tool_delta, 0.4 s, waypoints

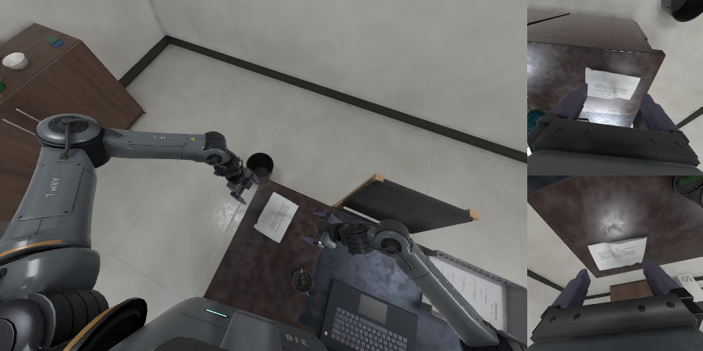R 191 719 62, -39 90 22, -50 0 -87, 94. L -60 715 206, 29 94 -17, 51 0 86, 94. Base. Head 15 69. Camera 1657, 0 93 36, 100 0 0

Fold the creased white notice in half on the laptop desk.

done
